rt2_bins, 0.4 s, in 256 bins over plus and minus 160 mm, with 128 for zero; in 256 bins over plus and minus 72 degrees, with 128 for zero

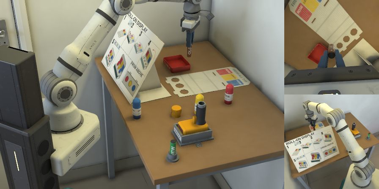R 638 -295 181, -1 0 -100, -100 -6 1, 20. Base. Camera -998 -931 1024, 74 40 -54, 47 -88 -1

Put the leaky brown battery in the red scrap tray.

0 174 179 100 127 128 128 255 128 128 128
